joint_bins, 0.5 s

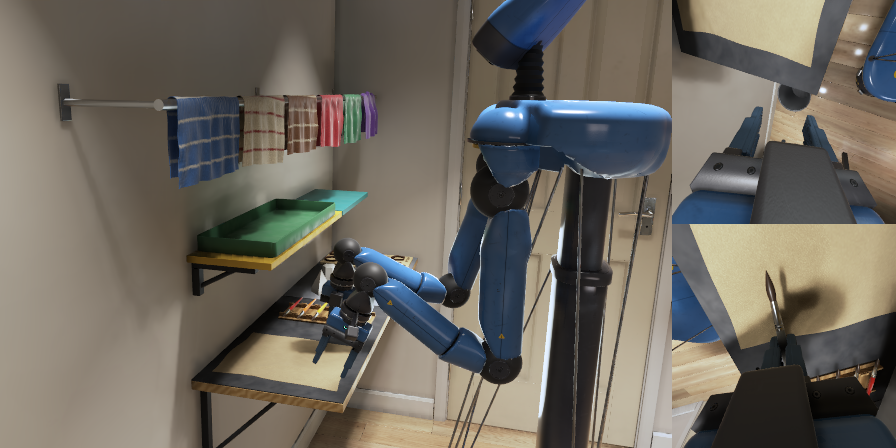R joints -20 11 107 -4 -110 -69, 490 -80 822, 15 -1 -99, 99 -4 15, 11. L joints 3 -10 136 1 -104 -93, 417 230 863, 37 0 -93, -93 0 -37, 59. Torso joints 613. Base. Camera 106 1441 1468, 24 -95 -22, -97 -25 2

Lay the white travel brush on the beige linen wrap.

100 161 74 131 137 156 20 128 128 128 128 128 128 160 128 128 128 128
